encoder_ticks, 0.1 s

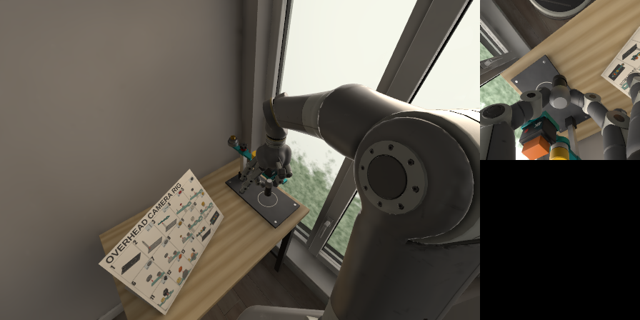R joints 6 8 19 107 -24 77 -106, 515 88 308, -1 0 -100, -12 99 1, 22, tips 0 -24 174, 30 100 174, 0 22 177, -30 95 177. Torso joints 732. Base. Camera 24 162 830, 76 5 -65, 7 -100 0
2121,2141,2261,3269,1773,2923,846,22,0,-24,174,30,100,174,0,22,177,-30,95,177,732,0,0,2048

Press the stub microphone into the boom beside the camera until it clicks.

2150,2193,2254,3172,1737,2976,669,7,0,14,154,30,101,174,0,-36,138,-30,95,177,732,0,0,2048
